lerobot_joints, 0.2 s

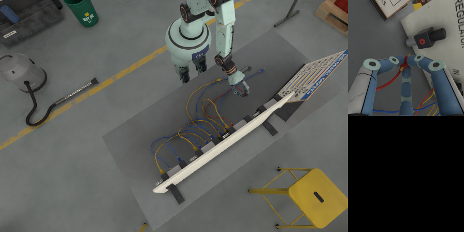R joints 6 31 133 -17 -44 65, 546 -12 969, 81 11 -57, 40 -82 41, 9, tips 0 -13 145, 9 5 145, -12 8 146. Torso joints 314. Base. Camera 835 -601 2083, -35 14 -93, 55 83 -8
{"j1.pos": 6.4, "j2.pos": 31.1, "j3.pos": 132.8, "j4.pos": -17.3, "j5.pos": -44.4, "j6.pos": 65.0, "grip.pos": 6, "thumb_x.pos": 0.0, "thumb_y.pos": -12.6, "thumb_z.pos": 145.1, "index_x.pos": 9.0, "index_y.pos": 4.8, "index_z.pos": 145.2, "middle_x.pos": -11.7, "middle_y.pos": 7.7, "middle_z.pos": 146.2, "t1.pos": 313.7, "forward.pos": 0.0, "left.pos": 0.0, "turn_left.pos": 0.0}

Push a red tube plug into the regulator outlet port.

{"j1.pos": 3.6, "j2.pos": 35.2, "j3.pos": 127.0, "j4.pos": -6.3, "j5.pos": -44.3, "j6.pos": 61.8, "grip.pos": 0, "thumb_x.pos": -1.0, "thumb_y.pos": -4.0, "thumb_z.pos": 140.5, "index_x.pos": 7.4, "index_y.pos": 3.9, "index_z.pos": 144.1, "middle_x.pos": -3.6, "middle_y.pos": -2.3, "middle_z.pos": 140.1, "t1.pos": 313.7, "forward.pos": 0.0, "left.pos": 0.0, "turn_left.pos": 0.0}
